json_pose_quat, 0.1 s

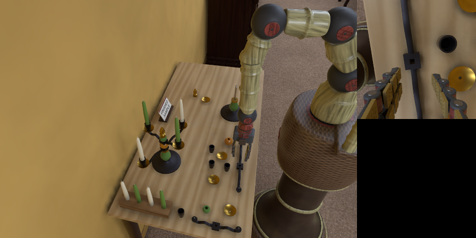R 360 114 80, 0 -1 -100, 100 7 0, 48. Base. Camera 301 1000 1177, 28 -66 -70, -94 -35 -5
{"arm": {"position": [0.360, 0.114, 0.080], "rotation": [0.001, 0.683, 0.730, -0.003], "gripper": 0.048}, "base": [0.000, 0.000, 0.000]}

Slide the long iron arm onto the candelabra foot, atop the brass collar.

{"arm": {"position": [0.355, 0.132, 0.069], "rotation": [0.001, 0.657, 0.754, 0.001]}}
